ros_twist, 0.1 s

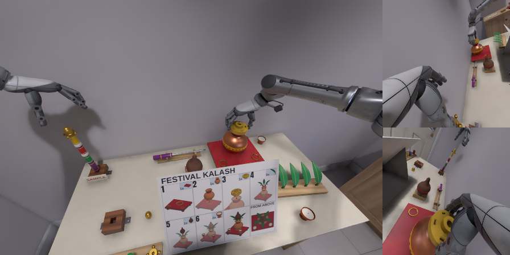R 672 -286 929, 1 0 -100, 16 99 0, 81, tips 11 2 134, 26 98 135, 7 101 135, -11 95 131. L 580 393 1111, 0 -10 -99, -72 69 -7, 104, tips 9 10 133, 25 -112 135, 6 -113 135, -11 -113 131. Base. Head -4 41. Camera 140 -6 1400, 76 -6 -65, -8 -100 0

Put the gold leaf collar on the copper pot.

right_twist: {linear: {x: 0.001, y: 0.003, z: -0.003}, angular: {x: 0.00, y: 0.00, z: 0.00}}
right_gripper: {position: 0.083}
right_thumb: {thumb_x: 0.000, thumb_y: 0.000, thumb_z: 0.000}
right_index: {index_x: 0.001, index_y: 0.011, index_z: -0.001}
right_middle: {middle_x: -0.002, middle_y: 0.009, middle_z: 0.000}
right_ring: {ring_x: 0.000, ring_y: 0.000, ring_z: 0.000}
left_twist: {linear: {x: 0.000, y: 0.000, z: 0.000}, angular: {x: 0.00, y: 0.00, z: 0.00}}
left_gripper: {position: 0.104}
left_thumb: {thumb_x: 0.000, thumb_y: 0.000, thumb_z: 0.000}
left_index: {index_x: 0.000, index_y: 0.000, index_z: 0.000}
left_middle: {middle_x: 0.000, middle_y: 0.000, middle_z: 0.000}
left_ring: {ring_x: 0.000, ring_y: 0.000, ring_z: 0.000}
cmd_vel: {linear: {x: 0.000, y: 0.000}, angular: {z: 0.00}}
head: {pan: 0.00, tilt: 0.00}
